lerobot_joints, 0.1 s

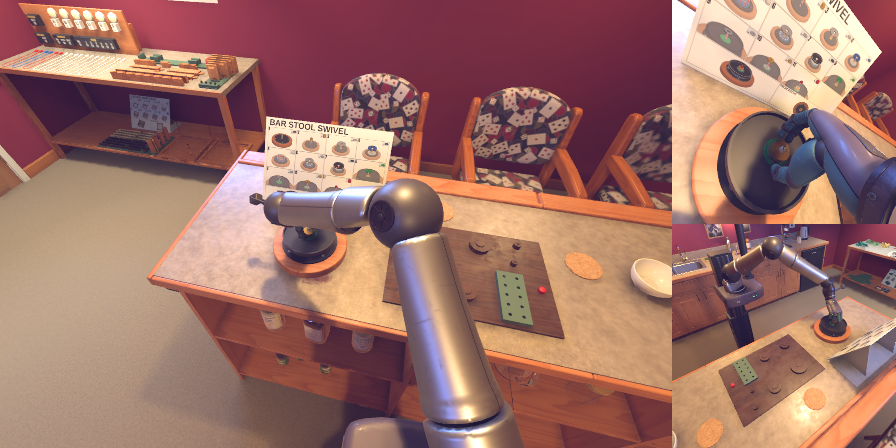R joints -28 61 29 68 103 -56 -79, 606 388 86, 4 -1 -100, 97 -25 4, 42, tips 13 19 124, 25 76 125, 7 75 124, -10 40 59, -22 40 54. Torso joints 888. Base. Camera 21 174 774, 67 15 -73, 22 -98 0
{"j1.pos": -28.1, "j2.pos": 61.0, "j3.pos": 28.7, "j4.pos": 67.7, "j5.pos": 103.0, "j6.pos": -56.2, "j7.pos": -79.4, "grip.pos": 44, "thumb_x.pos": 12.9, "thumb_y.pos": 18.5, "thumb_z.pos": 123.7, "index_x.pos": 24.6, "index_y.pos": 75.9, "index_z.pos": 125.0, "middle_x.pos": 6.9, "middle_y.pos": 74.9, "middle_z.pos": 124.5, "ring_x.pos": -9.8, "ring_y.pos": 40.3, "ring_z.pos": 59.2, "little_x.pos": -22.0, "little_y.pos": 40.4, "little_z.pos": 54.1, "t1.pos": 888.4, "forward.pos": 0.0, "left.pos": 0.0, "turn_left.pos": 0.0}

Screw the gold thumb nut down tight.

{"j1.pos": -28.0, "j2.pos": 60.9, "j3.pos": 28.7, "j4.pos": 67.8, "j5.pos": 103.0, "j6.pos": -56.1, "j7.pos": -79.3, "grip.pos": 43, "thumb_x.pos": 14.9, "thumb_y.pos": 19.5, "thumb_z.pos": 124.8, "index_x.pos": 24.2, "index_y.pos": 74.9, "index_z.pos": 125.6, "middle_x.pos": 6.1, "middle_y.pos": 75.7, "middle_z.pos": 125.2, "ring_x.pos": -9.9, "ring_y.pos": 40.6, "ring_z.pos": 62.1, "little_x.pos": -21.0, "little_y.pos": 39.6, "little_z.pos": 58.4, "t1.pos": 888.4, "forward.pos": -0.1, "left.pos": -0.2, "turn_left.pos": 0.0}
